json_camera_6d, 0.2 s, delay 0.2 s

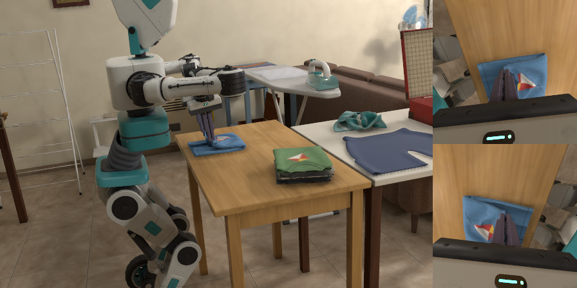R -21 -27 1739, 18 90 40, -95 26 -16, 4. L -55 -65 1866, 21 94 26, 95 -26 16, 3. Base. Camera 582, -9 -95 -31
{"right": {"position": [-0.021, -0.027, 1.739], "rotation": [0.252, 0.355, -0.900, -0.951, 0.261, -0.164], "gripper": 0.004}, "left": {"position": [-0.055, -0.065, 1.866], "rotation": [-0.218, -0.210, 0.953, 0.953, -0.257, 0.161], "gripper": 0.003}, "base": [0.000, 0.000, 0.000]}

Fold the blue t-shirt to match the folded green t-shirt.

{"right": {"position": [-0.037, -0.003, 1.743], "rotation": [0.248, 0.348, -0.904, -0.959, 0.223, -0.177], "gripper": 0.001}, "left": {"position": [-0.070, -0.040, 1.869], "rotation": [-0.220, -0.218, 0.951, 0.959, -0.227, 0.170], "gripper": 0.002}, "base": [0.000, 0.000, 0.000]}
